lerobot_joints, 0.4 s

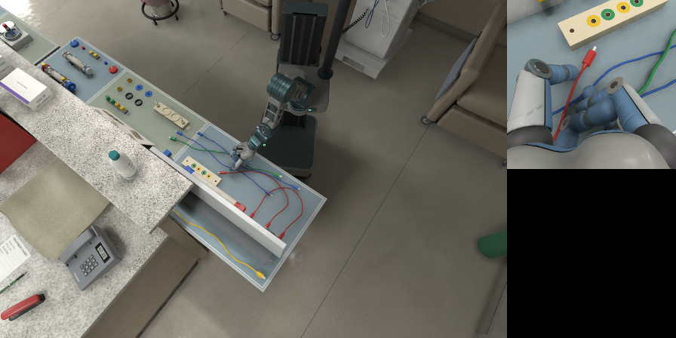R joints -11 42 34 136 20 -28 163, 530 -273 823, 36 -57 -74, -88 4 -47, 16, tips 0 -39 157, -17 0 125, 0 -4 145, 23 0 95. Torso joints 580. Base. Camera 1176 -28 2247, -40 -9 -91, -15 99 -3
{"j1.pos": -10.9, "j2.pos": 41.8, "j3.pos": 34.4, "j4.pos": 135.7, "j5.pos": 19.9, "j6.pos": -27.9, "j7.pos": 163.5, "grip.pos": 10, "thumb_x.pos": 0.0, "thumb_y.pos": -39.0, "thumb_z.pos": 157.3, "index_x.pos": -16.7, "index_y.pos": 0.0, "index_z.pos": 124.7, "middle_x.pos": 0.0, "middle_y.pos": -4.3, "middle_z.pos": 144.7, "ring_x.pos": 22.6, "ring_y.pos": 0.0, "ring_z.pos": 95.5, "t1.pos": 579.9, "forward.pos": 0.0, "left.pos": 0.0, "turn_left.pos": 0.0}

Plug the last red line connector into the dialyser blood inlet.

{"j1.pos": -8.9, "j2.pos": 41.1, "j3.pos": 35.0, "j4.pos": 135.1, "j5.pos": 18.3, "j6.pos": -28.8, "j7.pos": 160.8, "grip.pos": 0, "thumb_x.pos": 0.0, "thumb_y.pos": -38.9, "thumb_z.pos": 156.6, "index_x.pos": -20.2, "index_y.pos": 0.0, "index_z.pos": 120.5, "middle_x.pos": 0.0, "middle_y.pos": -8.7, "middle_z.pos": 141.4, "ring_x.pos": 23.4, "ring_y.pos": 0.0, "ring_z.pos": 98.9, "t1.pos": 579.9, "forward.pos": 0.0, "left.pos": 0.0, "turn_left.pos": 0.0}
